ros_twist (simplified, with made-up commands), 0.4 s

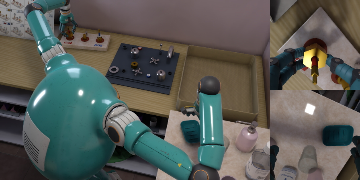R 303 -383 254, 0 1 -100, 50 87 0, 126, tips 0 -75 146, 12 74 147, -12 74 147. L 373 703 71, 0 0 -100, 100 -8 0, 29, tips 0 24 145, 12 -23 146, -12 -22 146. Base. Camera -335 -725 1187, 46 51 -73, 75 -66 1

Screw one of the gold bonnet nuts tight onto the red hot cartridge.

right_twist: {linear: {x: 0.000, y: 0.000, z: 0.000}, angular: {x: 0.00, y: 0.00, z: 0.00}}
right_gripper: {position: 0.126}
right_thumb: {thumb_x: 0.000, thumb_y: 0.000, thumb_z: 0.000}
right_index: {index_x: 0.000, index_y: 0.000, index_z: 0.000}
right_middle: {middle_x: 0.000, middle_y: 0.000, middle_z: 0.000}
left_twist: {linear: {x: 0.000, y: 0.001, z: 0.000}, angular: {x: 0.00, y: 0.01, z: -0.01}}
left_gripper: {position: 0.042}
left_thumb: {thumb_x: 0.000, thumb_y: 0.085, thumb_z: 0.031}
left_index: {index_x: 0.000, index_y: -0.079, index_z: 0.025}
left_middle: {middle_x: 0.000, middle_y: -0.062, middle_z: 0.016}
cmd_vel: {linear: {x: 0.000, y: 0.000}, angular: {z: 0.000}}
